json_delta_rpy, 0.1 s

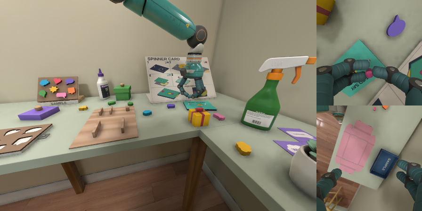R 364 -376 305, 0 0 -100, 100 3 0, 100, tips 0 -59 146, 12 58 146, -12 58 147. L 564 320 44, -1 1 -100, -4 100 1, 5, tips 0 13 129, 12 -7 130, -12 -12 131. Base. Head 49 23. Camera 156 70 198, 61 69 -39, 75 -66 0

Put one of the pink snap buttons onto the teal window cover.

{"left": {"position": {"x": -0.3, "y": -0.5, "z": -3.5}, "grip": 0.02}}
